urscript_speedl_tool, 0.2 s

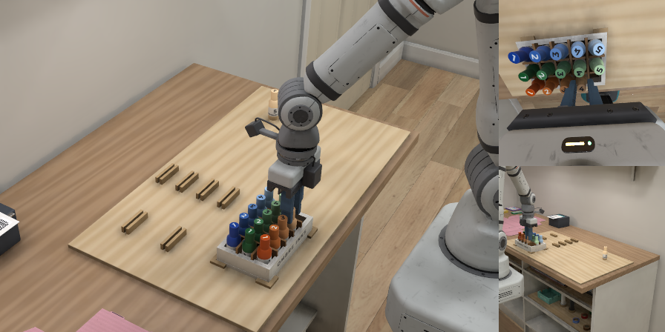R 100 810 1010, 0 100 0, 51 0 86, 21. Camera 894, 2 58 82, 100 -3 0

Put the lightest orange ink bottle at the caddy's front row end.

speedl(in_tool([0.001, 0.000, -0.052, 0.00, 0.00, 0.00]), a=5)
rq_move(207)
